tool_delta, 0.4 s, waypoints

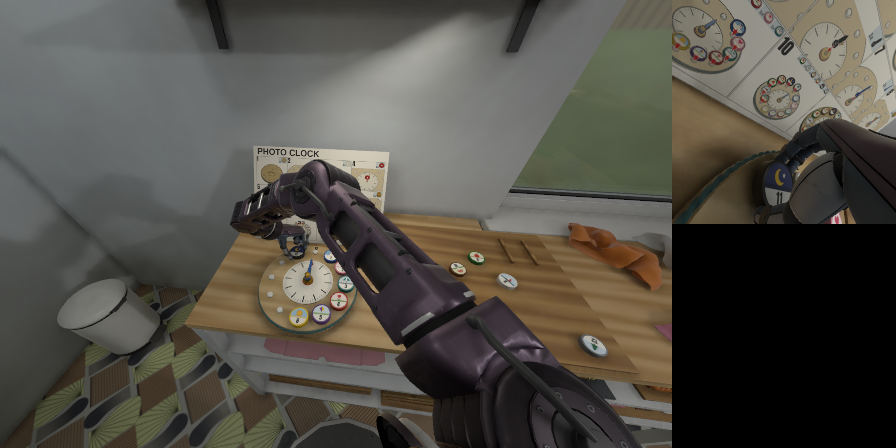R -117 514 445, 24 95 -21, 60 3 80, 39, tips 14 11 105, 20 62 105, 5 63 104, -9 36 47, -18 35 43. Base. Camera 555, 0 67 74, 100 0 0

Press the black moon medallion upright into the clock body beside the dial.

R495500488501501501485t500516498i499492499m500493499r500500500l500500500 B500500500
